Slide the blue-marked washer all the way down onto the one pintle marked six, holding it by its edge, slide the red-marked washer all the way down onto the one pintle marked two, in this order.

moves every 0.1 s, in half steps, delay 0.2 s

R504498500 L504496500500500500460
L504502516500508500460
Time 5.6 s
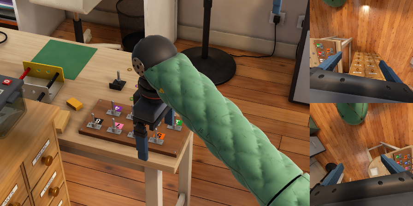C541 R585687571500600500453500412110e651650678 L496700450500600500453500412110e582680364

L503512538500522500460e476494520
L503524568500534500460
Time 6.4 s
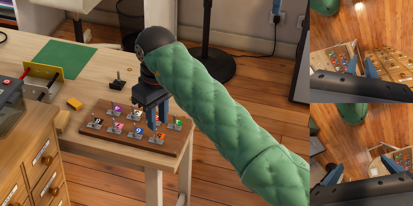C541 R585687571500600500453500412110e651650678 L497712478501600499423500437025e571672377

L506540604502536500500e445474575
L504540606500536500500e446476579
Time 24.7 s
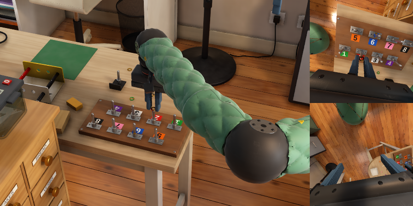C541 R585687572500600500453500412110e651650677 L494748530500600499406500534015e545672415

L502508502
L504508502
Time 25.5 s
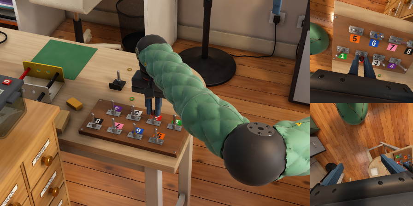C541 R585687572500600500453500412110e651650677 L494753530500600499406500534015e544675416

L502508500
L502508500
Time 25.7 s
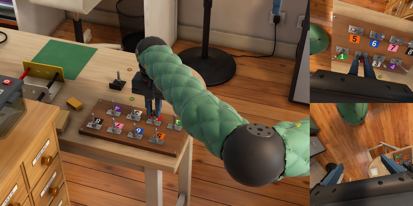C541 R585687572500600500453500412110e651650677 L494754530500600499406500534015e544675416

L502508500
L502506500
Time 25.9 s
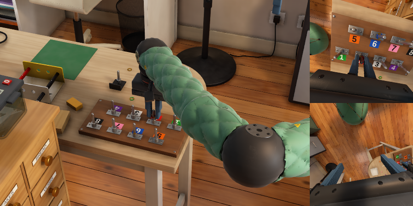C541 R585687572500600500453500412110e651650677 L494756530500600499406500534015e544676416

L502504500
L502502500500500500500
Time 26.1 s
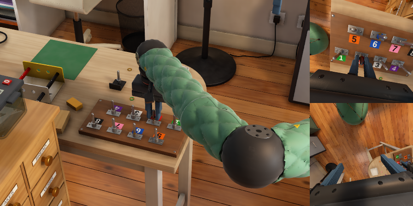C541 R585687571500600500453500412110e651650677 L494757530500600500406500534015e544676416

L502502500
hold
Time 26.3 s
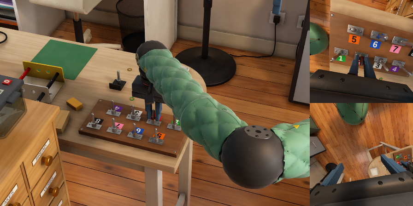C541 R585687571500600500453500412110e651650677 L494757530500600500406500534015e543676416

hold
L504500500500500500535
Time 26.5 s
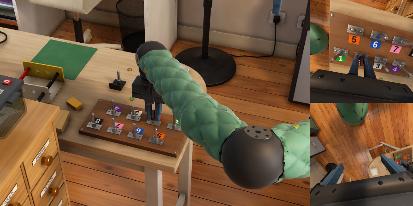C541 R586687571500600500453500412110e651650677 L494757530500600500406500534015e543677416

hold
hold
hold
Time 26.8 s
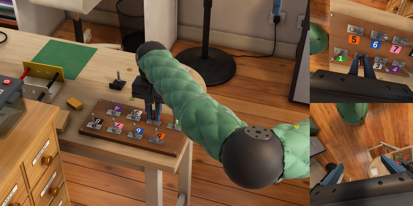C541 R585687572500600500453500412110e651650677 L494757529500600500406500534023e543677415

L502496502
hold
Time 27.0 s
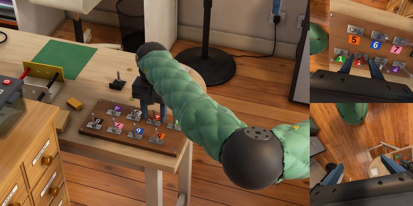C541 R585688571500600500453500412110e651650677 L494758529501600500406501534050e543677415

L502484502
L502462500
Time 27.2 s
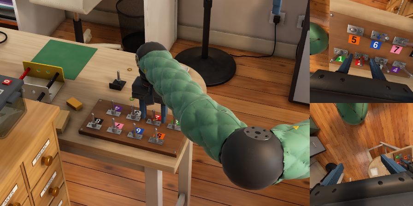C541 R585687571500600500453500412110e651650678 L494758530500600500406501534050e543677416

L502434500
L504410500e504470508
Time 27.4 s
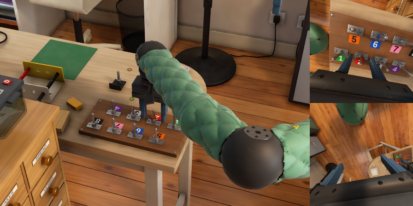C541 R585687572500600500453500412110e651650678 L494755530500600500406501534050e544676415

L504398502e504464512
L502398502e504466512
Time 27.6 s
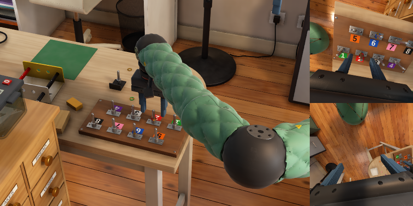C541 R585687571500600500453500412110e651650677 L494747529501600500406500534050e545673415

L502412502e502474512
L502430500
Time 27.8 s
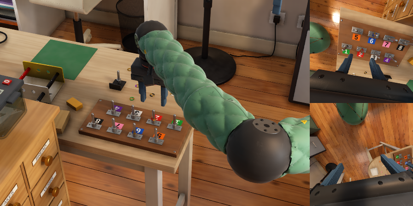C541 R586687572500600500453500412110e651650678 L494736530500600500406500534050e546669414

L502452500
hold
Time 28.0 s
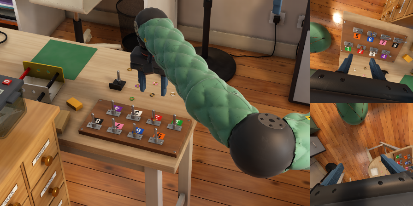C541 R586687572500600500453500412110e651650677 L494729530500600500406500534050e547667415

hold
hold
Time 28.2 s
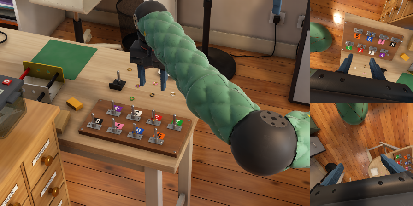C541 R585687571500600500453500412110e651650677 L494726530500600500406500534050e547666414

hold
hold
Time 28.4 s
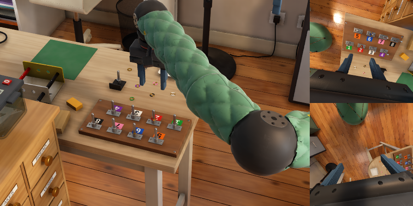C541 R585687571500600500453500412110e651650677 L494727530500600500406500534050e547666415

hold
hold
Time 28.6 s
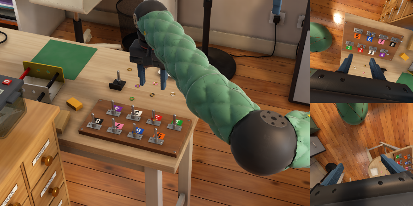C541 R585687571500600500453500412110e651650677 L494727530500600500406501534050e547666415

hold
hold
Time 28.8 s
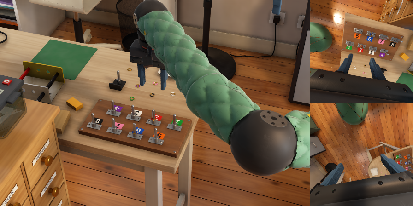C541 R585687571500600500453500412110e651650677 L494727530500600500406501534050e547666415

hold
hold
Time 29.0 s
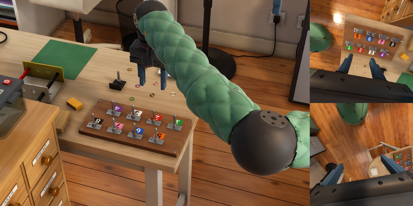C541 R585687571500600500453500412110e651650677 L494727530501600500406501534050e547666415

done
